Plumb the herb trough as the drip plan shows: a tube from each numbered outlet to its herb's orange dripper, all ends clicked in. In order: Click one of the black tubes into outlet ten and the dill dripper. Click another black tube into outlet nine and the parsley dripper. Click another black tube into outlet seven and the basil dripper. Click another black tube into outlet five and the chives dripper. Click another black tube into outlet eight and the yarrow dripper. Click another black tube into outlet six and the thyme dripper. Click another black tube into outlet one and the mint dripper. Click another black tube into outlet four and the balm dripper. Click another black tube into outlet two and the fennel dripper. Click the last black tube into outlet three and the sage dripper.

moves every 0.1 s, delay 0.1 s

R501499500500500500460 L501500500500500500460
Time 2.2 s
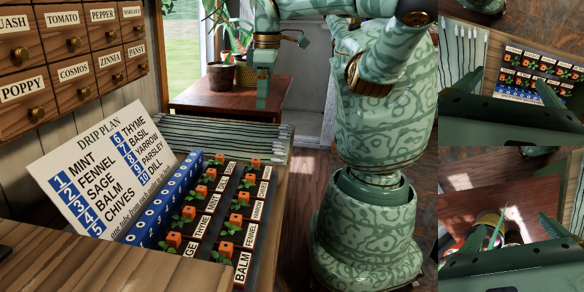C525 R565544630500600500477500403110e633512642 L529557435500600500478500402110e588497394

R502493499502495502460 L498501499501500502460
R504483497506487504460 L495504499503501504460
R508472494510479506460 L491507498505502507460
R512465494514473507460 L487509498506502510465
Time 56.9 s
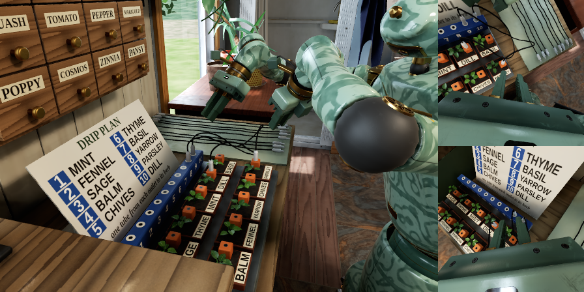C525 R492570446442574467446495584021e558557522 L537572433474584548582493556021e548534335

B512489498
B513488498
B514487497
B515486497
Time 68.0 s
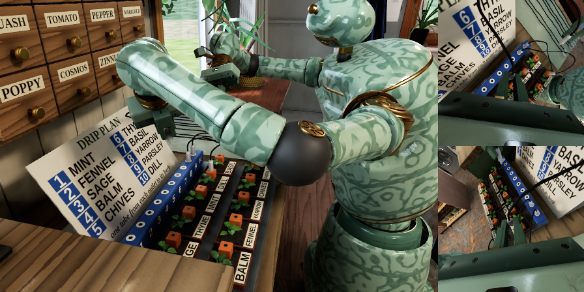C525 R498568453485570430418530548012e531557553 L472568409504585553594478527012e529546345

hold
hold
hold
hold
hold
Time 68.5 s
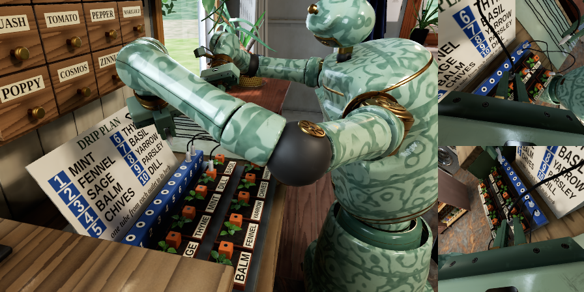C525 R498568452485570430417530548012e531558553 L472568409504585553594478527012e529546344

hold
R507505502502500503500 L503505502502500504500
R513512503504500507500 L506513504504500508500
R517521504507500513500 L508522504507500513500e522519477
R517527505509501517500 L508528505509499517500
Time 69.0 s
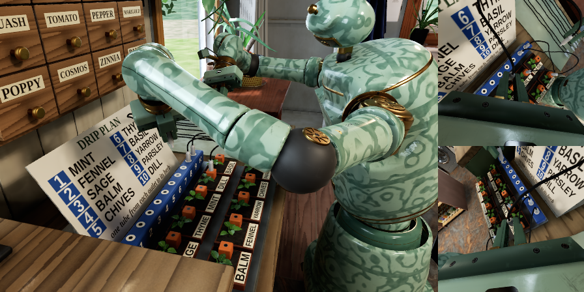C525 R500570453482571432416525548012e532558555 L473571410500583555595483526011e531548342

R514529504508500515500 L507530504509499515500
R509527503506500510500 L505528503507500511500
R505521502504500505500 L503523501504500506500
R503514500 L502515500
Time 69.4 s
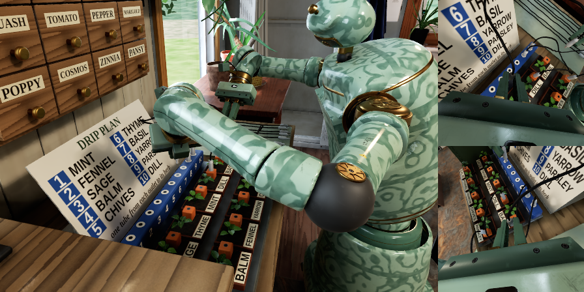C525 R505582455467573440414502550012e533559558 L476583411484574565597499526011e542557333

R502507500 L501507500
R501503500 L500503500
L500501500
hold
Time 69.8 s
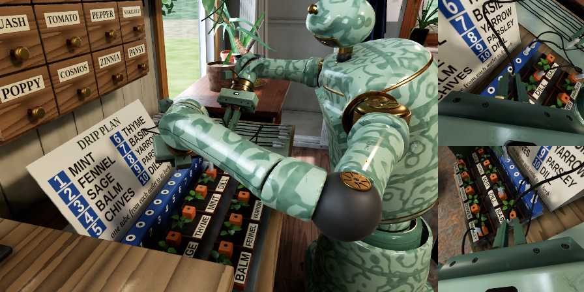C525 R506586455466573441414500551012e534560558 L476587412482573566597500526012e543559332

hold
hold
hold
hold
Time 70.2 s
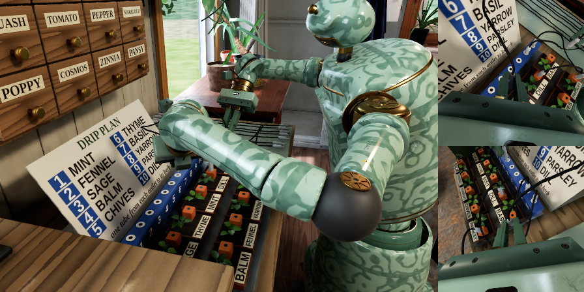C525 R506586455466573441414500551012e534560558 L476588412482573566597500526011e543559332

hold
hold
hold
hold
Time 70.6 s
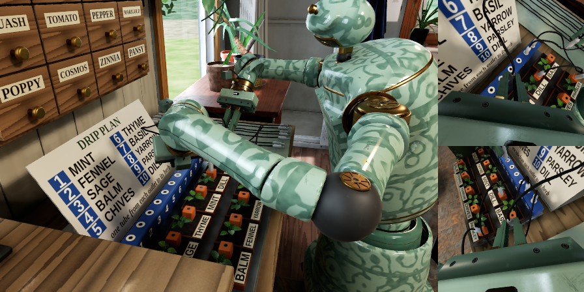C525 R506586455466573441414500551012e534560558 L476588412482573566597500526011e543559332

R498501496 L500501505
R495503491 L498504511
R492506486 L497507516
R491508484 L496508518
R493510487 L497509515
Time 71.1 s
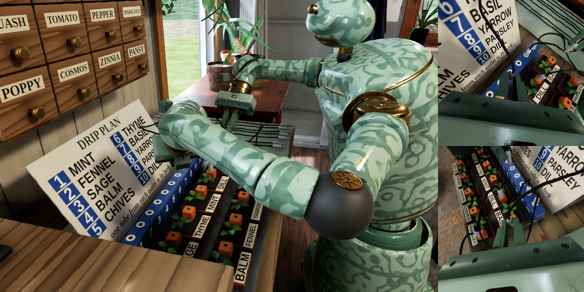C525 R503588451466574441414500550012e531562552 L475590417483573566597500525011e539560334

R496510492 L498510511
R498508496 L500509506
R500506498 L500507502
hold
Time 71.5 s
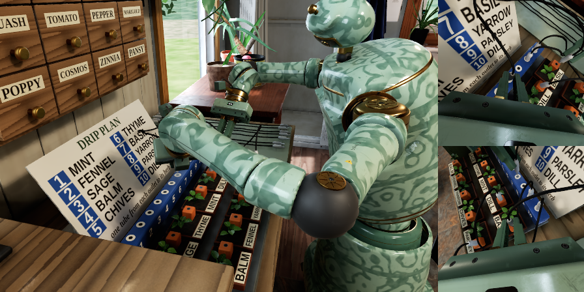C525 R501592447466573441414500551012e530564550 L474594421483573566597500525011e538562335

hold
hold
L501500500
R501500501
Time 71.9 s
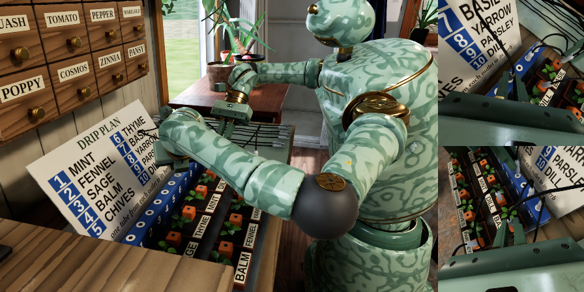C525 R501593447466573441414500551012e530564550 L474595420482573566597500526011e538562335

R501501501 L501501500
R501503501 L501502500
R501505500 L501504500
R501505500 L501505500
